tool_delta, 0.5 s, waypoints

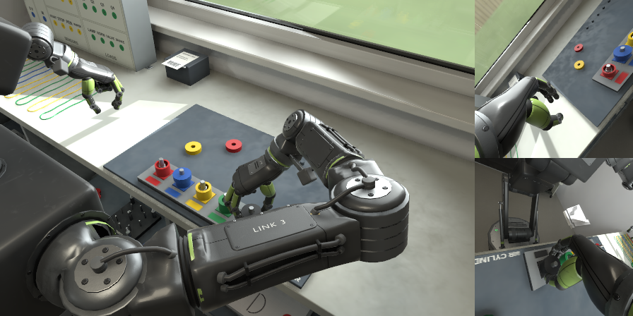R 16 648 578, 0 100 -1, -99 0 -14, 38, tips 14 20 124, 24 72 125, 6 74 125, -10 41 58, -21 41 52. L -354 551 863, -1 100 -1, -84 -1 -54, 31, tips 15 -24 124, 24 -70 125, 6 -70 125, -10 -40 66, -21 -39 60. Base. Camera 709, -2 65 76, 100 2 0

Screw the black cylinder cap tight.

R504501502500500614485t505517497i499491498m500491498r499503498l500501499 L500500500500500501500t500500500m500500500r500500500l500499499 B500500500
